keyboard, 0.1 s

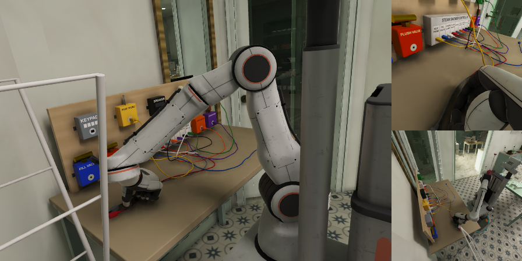R -274 487 769, -37 91 20, 47 0 88, 0, tips 25 54 154, 26 80 157, 9 62 105, -14 57 94, -30 56 85. Base. Camera 485, -3 30 95, 99 10 0

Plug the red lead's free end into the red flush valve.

> d7 s8
